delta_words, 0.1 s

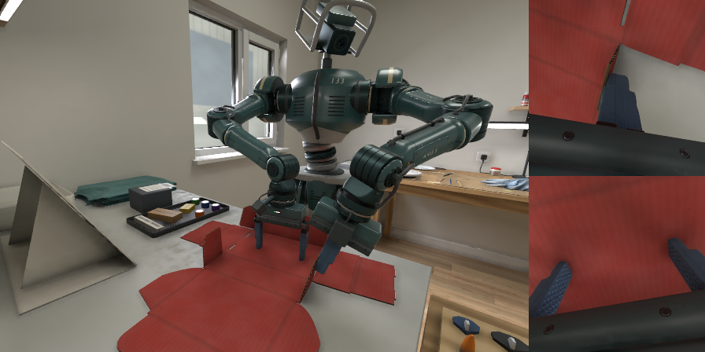R 45 313 561, 0 100 0, -89 0 45, 106. L 115 265 417, -31 94 14, 85 34 -41, 0. Base. Camera 1127, 0 22 98, 100 -2 0

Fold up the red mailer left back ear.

R left 1 down 11 away 1 tipaway 0 open 1 L left 24 down 4 away 10 tipaway 0 open 1
